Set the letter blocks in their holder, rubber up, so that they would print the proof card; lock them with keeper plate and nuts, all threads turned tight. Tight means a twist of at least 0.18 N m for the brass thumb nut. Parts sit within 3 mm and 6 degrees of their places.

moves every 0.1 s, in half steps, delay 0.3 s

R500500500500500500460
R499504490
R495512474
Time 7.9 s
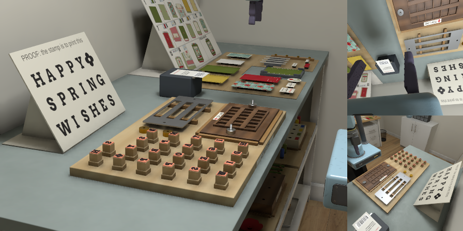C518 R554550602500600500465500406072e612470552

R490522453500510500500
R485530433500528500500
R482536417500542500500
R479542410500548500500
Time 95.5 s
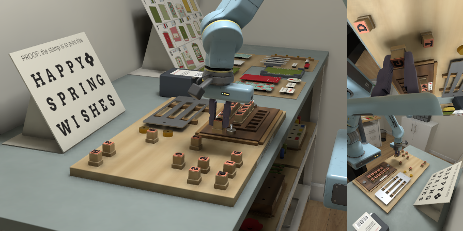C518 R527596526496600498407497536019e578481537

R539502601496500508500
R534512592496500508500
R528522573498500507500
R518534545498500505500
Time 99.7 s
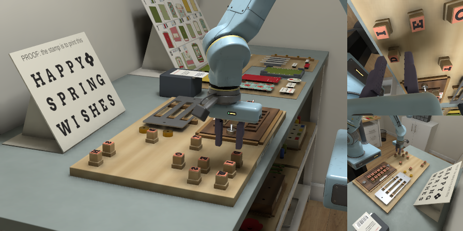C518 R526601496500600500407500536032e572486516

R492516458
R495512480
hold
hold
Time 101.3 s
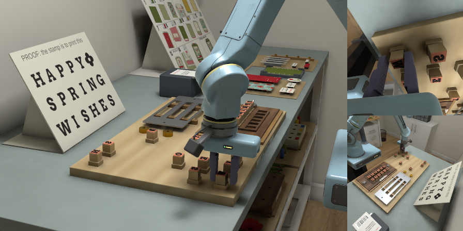C518 R523610478500600499407500536028e565494505

hold
hold
R500500500500500500496
hold
hold
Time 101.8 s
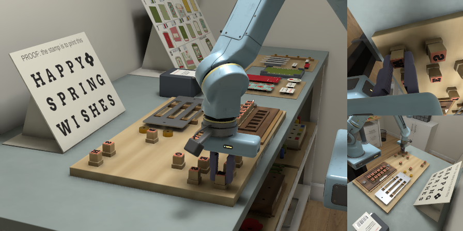C518 R523610478500600499407500536019e565494505

R500476500
R501452504e524474519
R508436523e535462534
R516438545e542458542
R526458569e540462548
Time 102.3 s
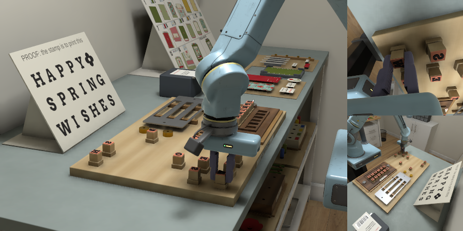C518 R523606478500600499407500536019e568491507

R531484589503500501500e534470548
R532498597
R534500598503500501500
R535500600504500501500
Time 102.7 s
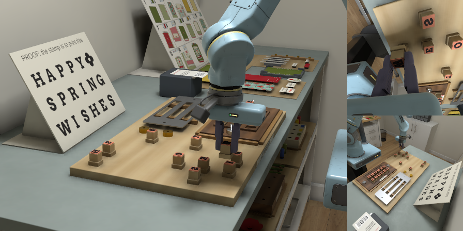C518 R528596490499600499407500536019e577483517

R532500597504500501500
R532500597504500501500
R535500600504500501500
R534500598504500501500
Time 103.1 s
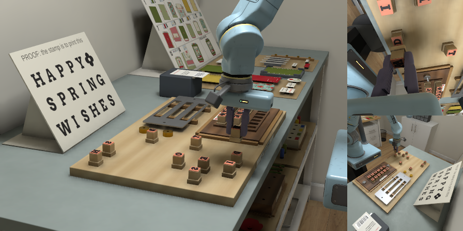C518 R536596514498600502407498536019e583478527

R534500596504500501500
R532500599505500502500
R534500598
R534500598504502501500
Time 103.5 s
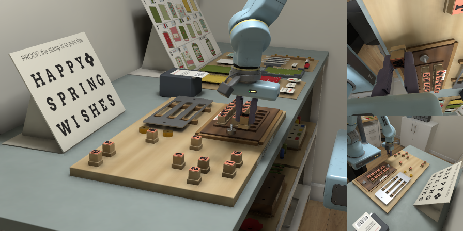C518 R542596534497600504407496535019e588476535

R532500599505502502500
R534500596505500502500e518498545
R534498598504500501500
R534498598504500501500
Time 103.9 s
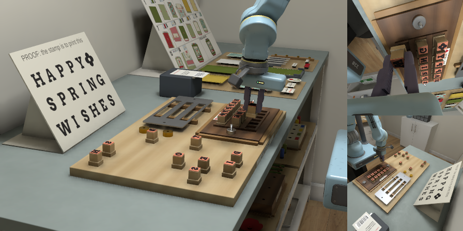C518 R549596555496600507407494536019e593475543

R531502595
R530512587503500501500
R525524572504502501500
R513534542
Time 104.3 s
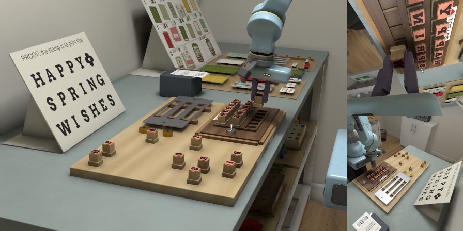C518 R558596580494599510407491535019e596475554

R504536518503500501500
R501524504
hold
hold
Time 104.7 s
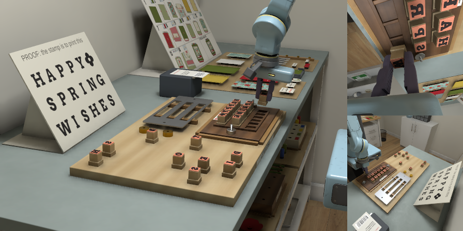C518 R561603590494599512407490535019e592479561

hold
R499506498
R499512498499500498500
R501510496
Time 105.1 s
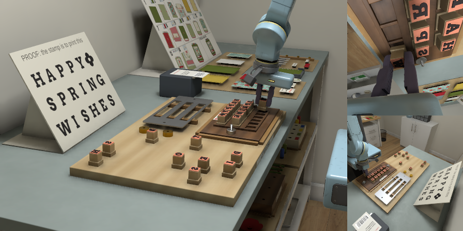C518 R561604590494599513407490535019e591479562

R501506496495500498500
R502508499485500493500
R499512503475500490510
R499508503481500494508
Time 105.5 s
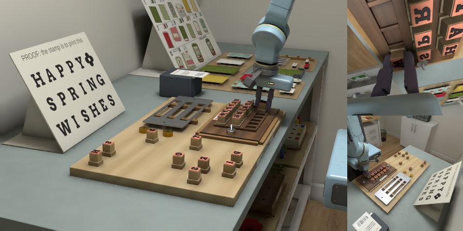C518 R561605589495599511407491535019e590480563

R501502502493500498500
hold
R500500500
hold
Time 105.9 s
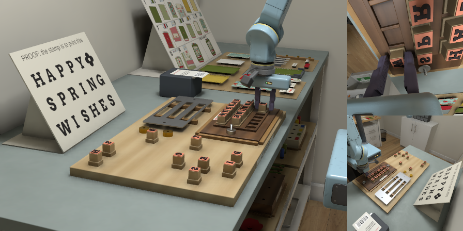C518 R561607590500600499407500536027e592483571

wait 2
R498494501
R496486499
R493474486
R488470466
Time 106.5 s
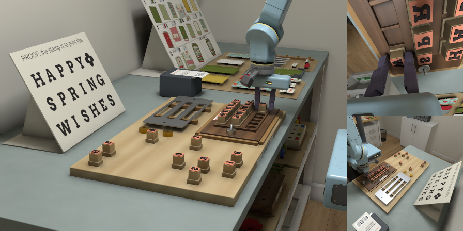C518 R561606590500600499407500536027e592482571

R478478436500502500500e501484460
R468492409500502500505e486490454
R464498398
R464500398500502500500
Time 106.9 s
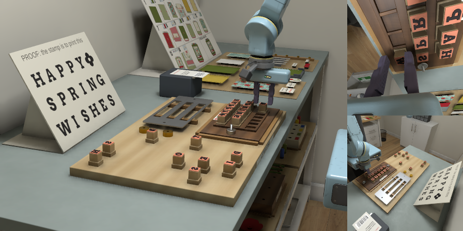C518 R557601580500600499407500537027e594479564

R464500396
R464500396500502500500
R464500398500504500500
R464502396
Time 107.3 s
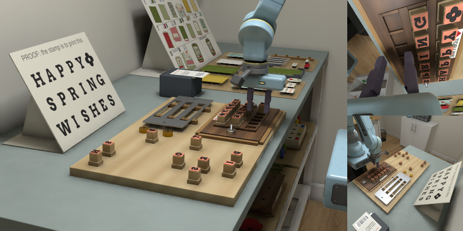C518 R550601560500600500407500538032e588478552

R466500395500502500500
R464500398
R464500398498502501500e477510453
R464500396498502501500e477512453
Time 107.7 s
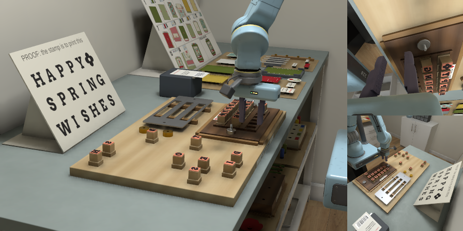C518 R543601537500600500408500540032e582478538

R464500398500502500500e480514448
R466502397500502500500e479518446
R466502404e480518448
R470502413500502500500e479518452
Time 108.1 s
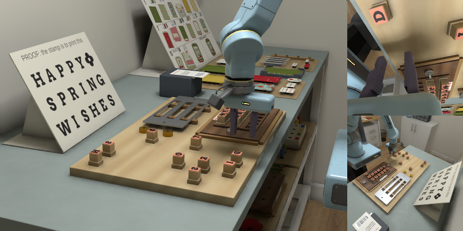C518 R535601514500600500409500541032e577481527

R476510432
R484516455
R493512479
hold
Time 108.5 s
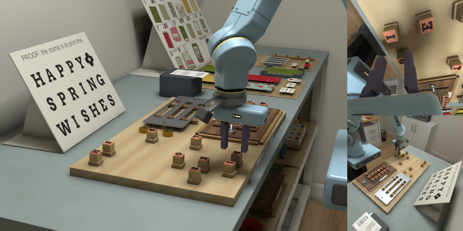C518 R529602495501600500410500543032e573486516

hold
hold
R502518499499500503500
R504532499499500503496
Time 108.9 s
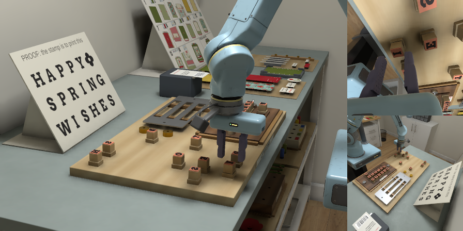C518 R528604492500600500410500543032e571487514

R503530497
R503520497
hold
hold
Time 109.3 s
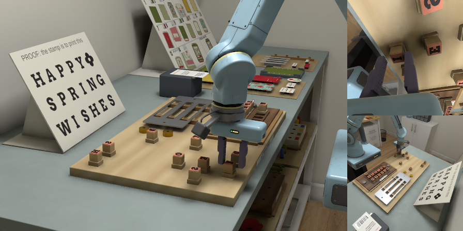C518 R528609492499600500410500543028e569489513

hold
R500500500500500500488
hold
hold
hold
